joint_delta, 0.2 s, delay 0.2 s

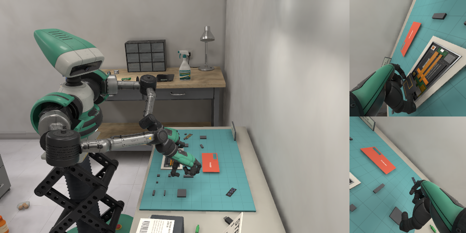R joints 109 65 -114 109 65 -48 46, 541 -242 83, 0 0 -100, 98 18 0, 33, tips 15 14 109, 15 80 110, 6 44 74, -10 40 66, -22 39 59. L joints 91 24 -103 110 41 -97 79, 465 58 35, 2 43 -90, -100 5 0, 28, tips 16 -18 107, 16 -77 108, 6 -45 63, -11 -43 56, -22 -42 51. Torso joints 260. Base. Camera 583 -1165 752, -8 91 -40, 100 6 -4

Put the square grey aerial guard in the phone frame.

R500500500500500500500501t500499501i500500500m500500500r500500500l500500500 L480468501474504465538485t500492498i501509497m500500500r500500500l501500500
